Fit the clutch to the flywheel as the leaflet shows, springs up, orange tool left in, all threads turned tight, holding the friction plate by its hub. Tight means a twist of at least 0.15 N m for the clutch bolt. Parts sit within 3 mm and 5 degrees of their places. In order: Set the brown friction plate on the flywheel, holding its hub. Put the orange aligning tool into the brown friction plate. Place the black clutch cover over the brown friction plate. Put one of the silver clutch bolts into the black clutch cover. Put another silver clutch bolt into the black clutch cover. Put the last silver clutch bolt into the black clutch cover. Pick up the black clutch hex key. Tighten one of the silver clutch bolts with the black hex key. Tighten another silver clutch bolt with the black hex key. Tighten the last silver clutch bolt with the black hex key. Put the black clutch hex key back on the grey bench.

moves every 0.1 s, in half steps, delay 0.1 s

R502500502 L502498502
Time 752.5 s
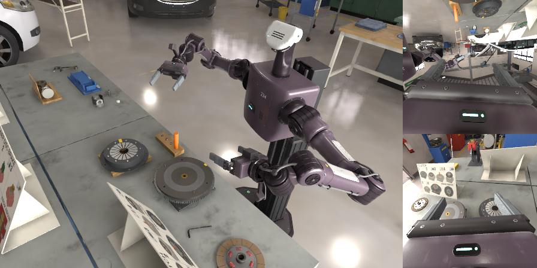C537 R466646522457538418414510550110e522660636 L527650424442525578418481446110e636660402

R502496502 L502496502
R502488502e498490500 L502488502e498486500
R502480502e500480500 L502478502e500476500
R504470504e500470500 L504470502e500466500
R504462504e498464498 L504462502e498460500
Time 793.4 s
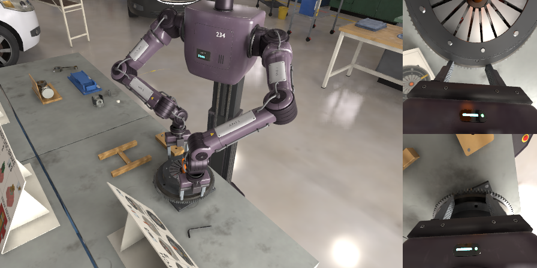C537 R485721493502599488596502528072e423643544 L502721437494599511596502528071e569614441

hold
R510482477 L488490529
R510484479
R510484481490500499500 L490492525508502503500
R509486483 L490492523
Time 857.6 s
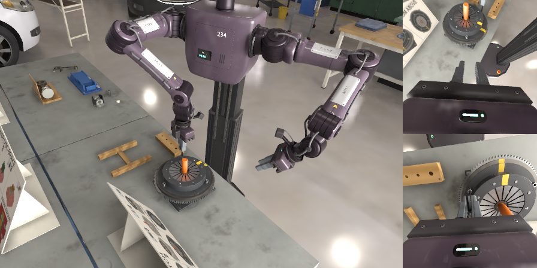C537 R490706490499600500561500421006e435587501 L562677438440574531546500589024e639592476

hold
hold
hold
R500500502500546500500
R500500502500594500500
R500500502500610500500
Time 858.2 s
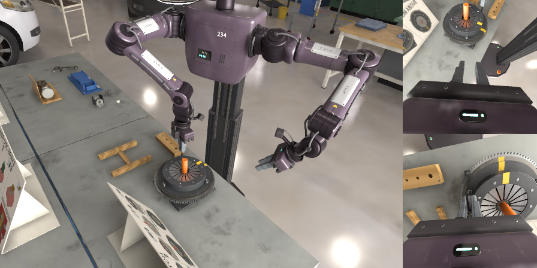C537 R490707490499600500549500413006e434590501 L562677438440574531546500589024e639592476

R498500502498612498500
R498500502498610498500
R500500502500610500500
R500500502500612500500
R500500502498610500500
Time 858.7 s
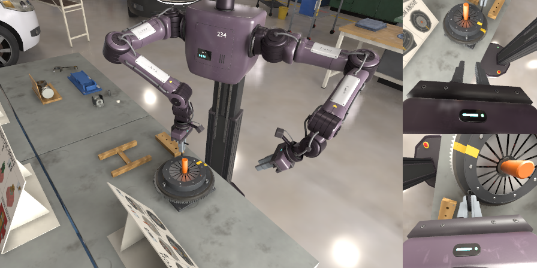C537 R489707490500600501447500415006e428600506 L562677438441574531546500589024e639592476

R500500502500610500500e491528513
R498500502500610500500
R498500502498610500500
R498500502498610500500
R498500502500610500500
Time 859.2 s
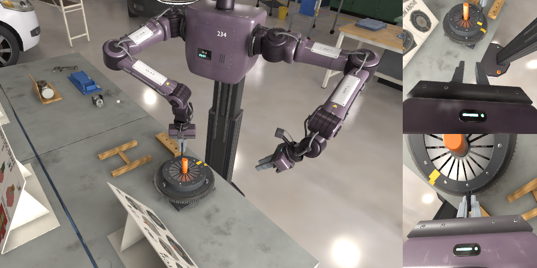C537 R489707490500600500400500505006e425608511 L562677438440574531546500589024e639592476

R498500502500612500500e502508502
R500500502500612500500e502496496
R500500502500610502500e502504498
R500500502500610502500e502500496
R498500502500610500500
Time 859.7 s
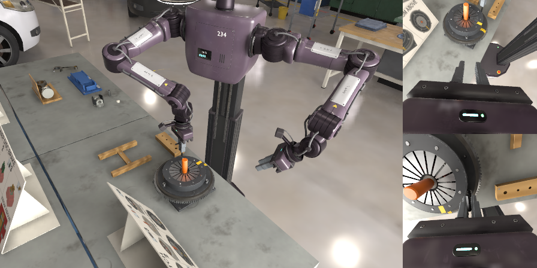C537 R489707490500600500457500590006e424612513 L562677438441574531546500589024e639592476

R498500504498610500500e500498500
R498498504498602500500
R498492502
R498488502502496500500e503488492
R500490502500444500500e505476486
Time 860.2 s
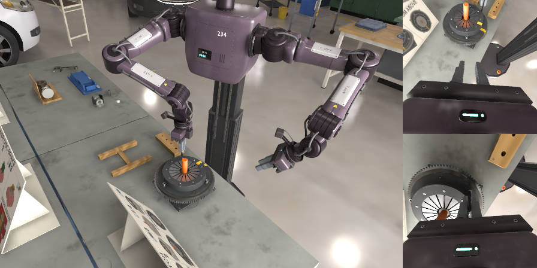C537 R489707490501600499541500591006e424613514 L562677438441574531546500589024e639592476

R502496504500408500500e507474485
R500498504500394500500
R500498502500392500500
R500498502498392500500
R500498504500392500500
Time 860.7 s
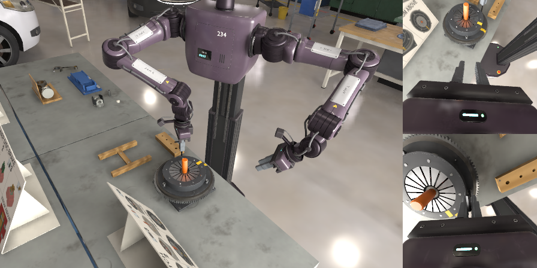C537 R489706490500600500463500593006e425606510 L562677438441574531546500589024e639592476

R500498504500392500500
R498500502500392500500
R500500502500392500500
R500498502500392500500
R500498502500392500500
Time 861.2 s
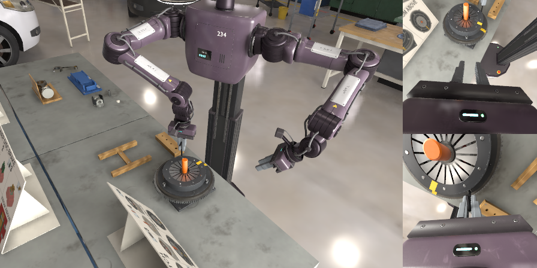C537 R489706490500600501401500514006e428599506 L562677438441574531546500589024e639592476

R498498502500392498500
R498498504500392498500e519462484
R500498504500392500500
R500498502500392500500
R500500502500390500500e508492495
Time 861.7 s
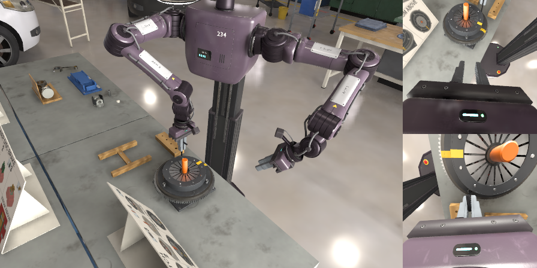C537 R489706490499600500438500422006e433589502 L562677438441574531546500589024e639592476

R500500502500392500500e496508502
R498500504500392500500e500502500
R498498504500392500500e506492497
R500498504500400500500
R502500502500438500500
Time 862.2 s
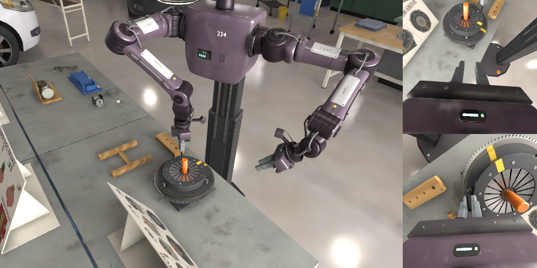C537 R489706490499600500537500407006e435588501 L561677438441574531546500589024e639592476

R500504502500478500500
R498506502
R498508504
hold
hold
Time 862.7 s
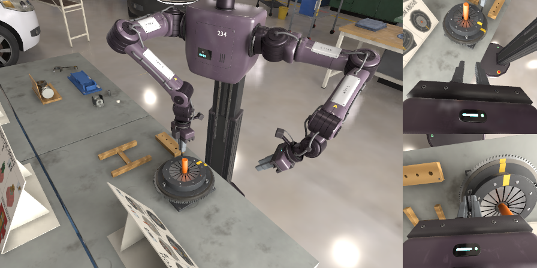C537 R490707490499600500561500421006e436587500 L562677438440574531546500589024e639592476

hold
R500500502500548500500
R500500502500596500500
R498500502498610498500
R498500502498610498500
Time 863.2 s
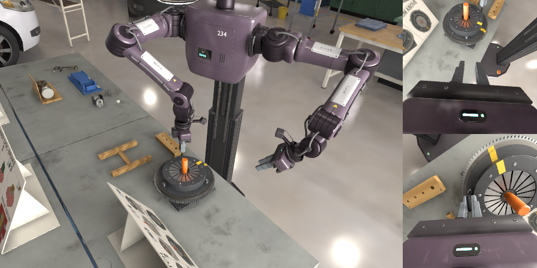C537 R490707490499600500519500402006e434590501 L562677438440574531546500589024e639592476

R500500502500610500500
R500500502500610500500
R500500502500612500500
R498500502500612500500
R498500502498610500500e489528513
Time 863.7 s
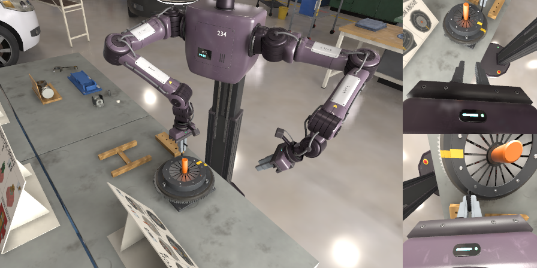C537 R490707490500600501423500436006e428601506 L562677438440574531546500589024e639592476

R498500502498610500500
R500500502500610500500
R500500502500610500500
R498500502498612500500
R498500502498610500500e495524514
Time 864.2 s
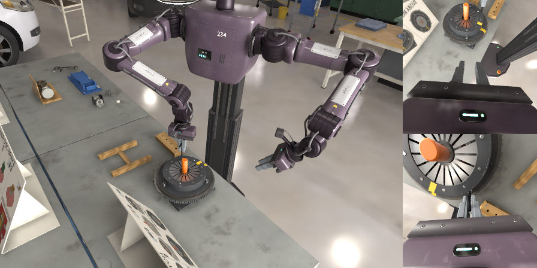C537 R489707490500600501407500537006e425609511 L562677438441574531546500589024e639592476

R498500502500610500500e502502500
R498500502500612500500
R500500502500610502500e502504498
R498500502500610500500e504494494
R498500502500610500500
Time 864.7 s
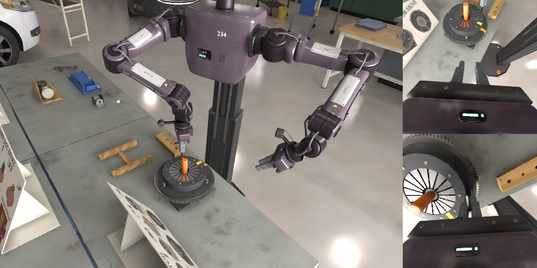C537 R489708490500600500477500597006e424612513 L562677438441574531546500589024e639592476

R498498504500602500500e502498498
R498492504
R500488504500496502500
R500490502500444502500
R500496502500408500500e507472485
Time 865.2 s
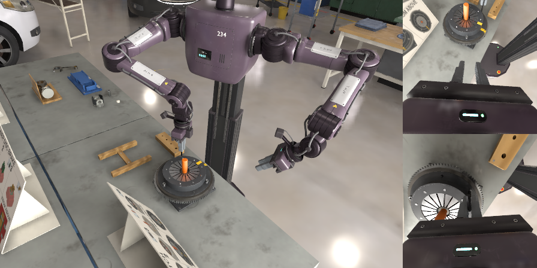C537 R489706490500600500532500595006e424611512 L562677438441574531546500589024e639592476

R500498502500394500500
R500498504500392500500
R500498504500392500500
R500498502500392500500
R500500502500392498500
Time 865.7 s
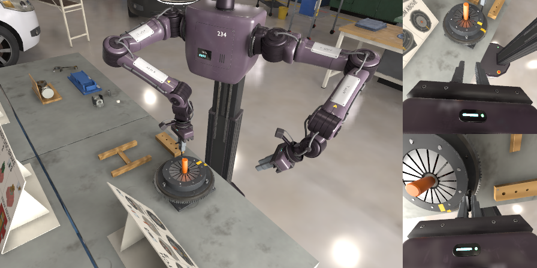C537 R489706490500600500436500577006e426603508 L562677438441574531546500589024e639592476

R500500504500392498500
R498498504498392500500
R500498502500392500500
R500498502500392500500
R500498502500392500500e521466484
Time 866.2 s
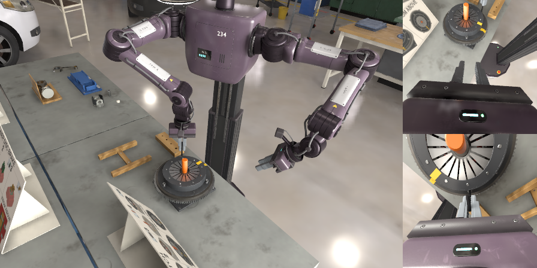C537 R489706490500600501401500483006e429596505 L562677438441574531546500589024e639592476

R500498502500392500500
R498498502500392500500
R498498504500392500500e508488495
R500500504500392500500e502502498
R500500504500392500500e500498500
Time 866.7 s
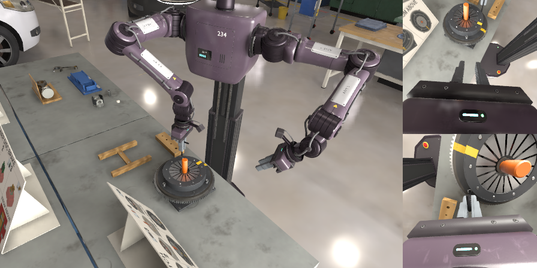C537 R490706490499600500465500406006e434589501 L562677438440574531546500589024e639592476

R498500504500390500500e506494497
R500498502500390500500e500502500
R500498502500400500500
R500502504500438500500
R500502502
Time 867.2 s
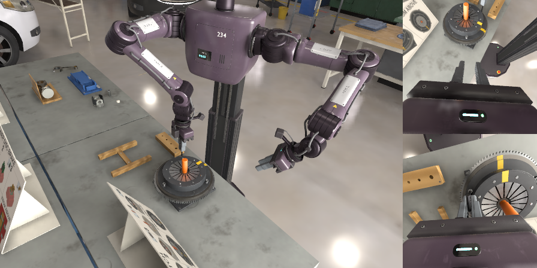C537 R490706490499600499558500419006e435588501 L562677438441574531546500589024e639593476

R498506502500498500500
R498508502
hold
hold
hold
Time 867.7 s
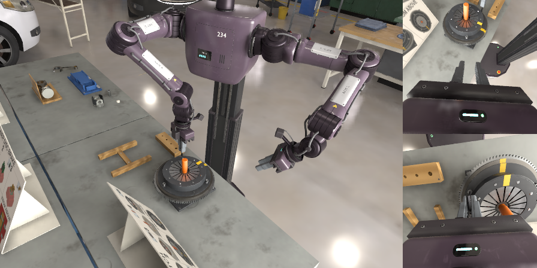C537 R489708490499600500561500421006e435588501 L562677438441574531546500589024e639593476

R500498502500548500500
R500498502500594500500
R498500502500608500500
R498500502498610498500
R498500502498612500500
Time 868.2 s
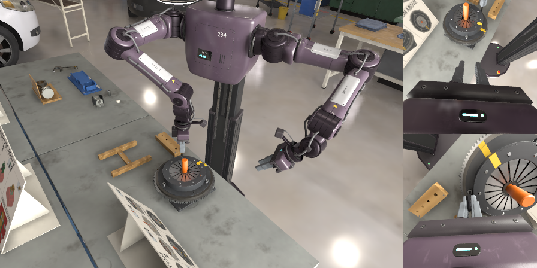C537 R490707490499600501498500400006e432594503 L562677438441574531546500589024e639593476

R500500502500612500500
R500500502500610500500
R500500502498610500500
R498500502498610500500
R498500502500610500500
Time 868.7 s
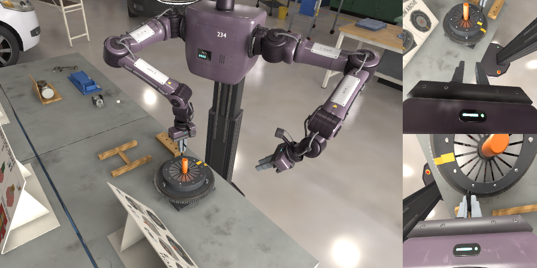C537 R490708490500600500411500454006e427604508 L562677438441574531546500589024e639593476

R498500502500612500500
R500500502498612500500
R500500502498610500500e499524512
R498500502500610500500e502506502
R498500502500612500500e502502500
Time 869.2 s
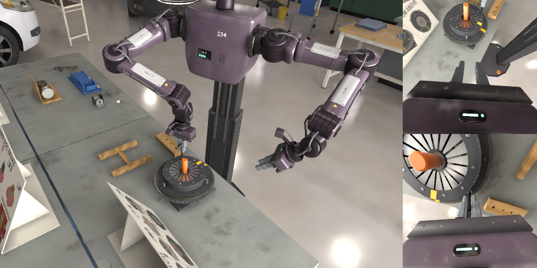C537 R489708490500600500417500555006e424612512 L562677438440574531546500589024e639592476

R498500502500610500500e502506502
R498500502500610500500e502498498
R498500504500612500500
R498500504500610502500e504500496
R498498504500600502500
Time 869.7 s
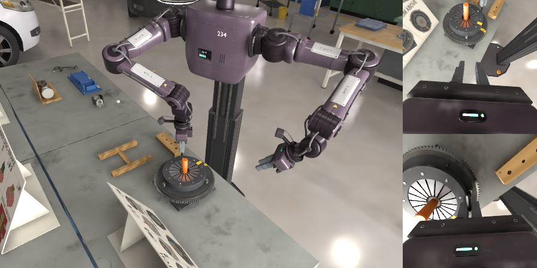C537 R489708490501600500509500600006e424613514 L562677438441574531546500589024e639592476

R498494504500554502500
R498488502500498500500e503486492
R498490502500444500500
R502496504500408500500
R502498504500394500500
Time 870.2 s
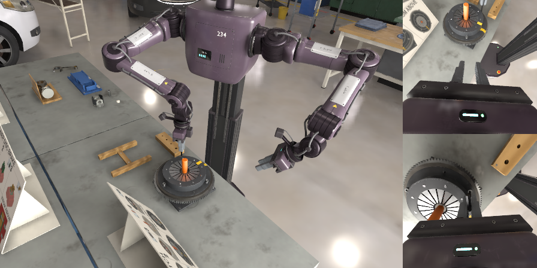C537 R489706490500600500524500597006e424610512 L562677438441574531546500589024e639592476

R500498502500392500500
R500498502500392500500
R500498502498392500500
R498498504500392500500
R500498504500390500500
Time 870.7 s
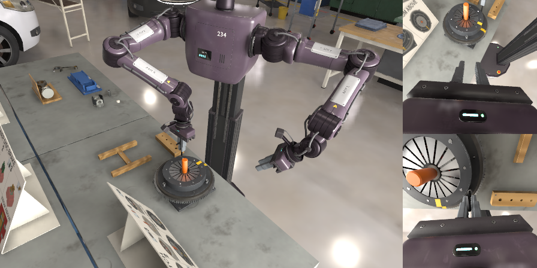C537 R489706490500600500422500562006e426604509 L562677438441574531546500589024e639592476

R500500502500392500500
R500500502500392500500
R500498502500392500500
R500498502500392500500e517464483
R500498502500392500500
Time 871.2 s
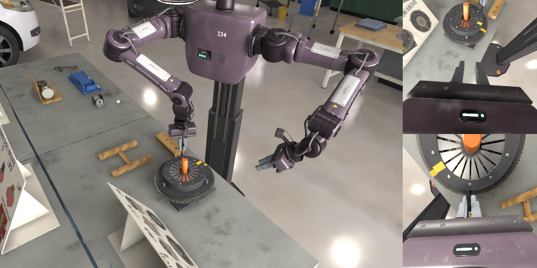C537 R489706490499600500404499473006e429597505 L562677438441574531546500589024e639592476

R498498504500392500500
R498498504500392500500
R500498502500392500500e511488493
R500500504502392500500e500500500
R498500504502392500500e500498500
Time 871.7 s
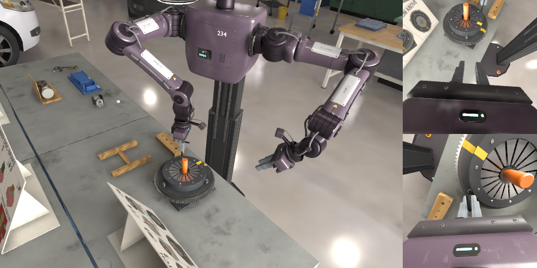C537 R490706490499600500486500401006e434589501 L562677438440574531546500589024e639592476

R500498504500392500500e506492497
R500498502500398500500
R500502502500436500500
R500504502
R498506502
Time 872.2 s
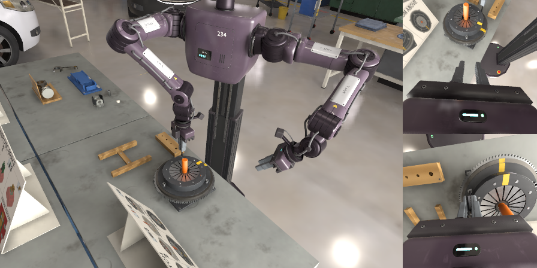C537 R490706490499600500561500421006e436586500 L562677438440574531546500589024e639592476

R498506504
R498504504
hold
hold
R500500502500546500500
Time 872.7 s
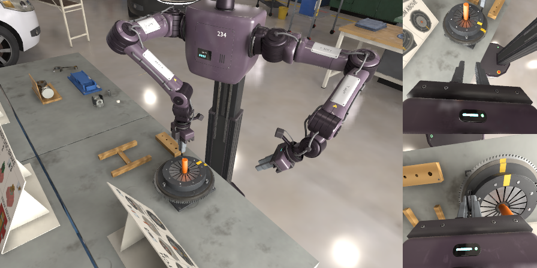C537 R489708490500600500561500421006e436587500 L562677438441574531546500589024e639592476

R500500502500594500500
R498500502500610500500
R498500502500612500500
R498500502498610500500
R498500502498610500500
